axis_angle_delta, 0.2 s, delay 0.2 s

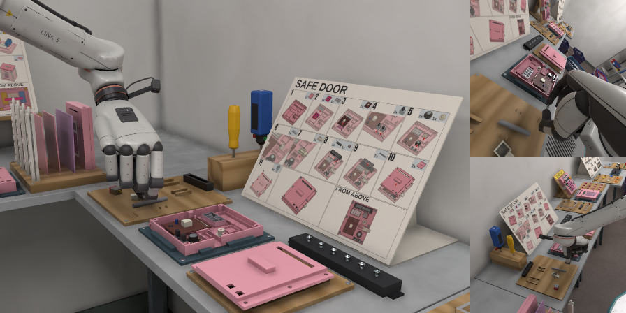R 417 -354 41, 0 0 -100, -84 -54 -1, 5, tips 24 47 155, 25 84 157, 9 62 97, -14 58 86, -31 57 79. Base. Camera -509 -517 362, 97 -2 -25, -2 -100 1

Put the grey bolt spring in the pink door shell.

position: -6.1 -7.8 0.0; rotation: -0.46 0.82 -0.35 0.1; gripper: 0.1; thumb: 0.0 0.2 -0.1; index: 0.0 -0.2 -0.1; middle: 0.0 0.0 0.0; ring: 0.0 0.0 0.0; little: 0.0 0.0 0.0
base: 0.0 0.0 0.0
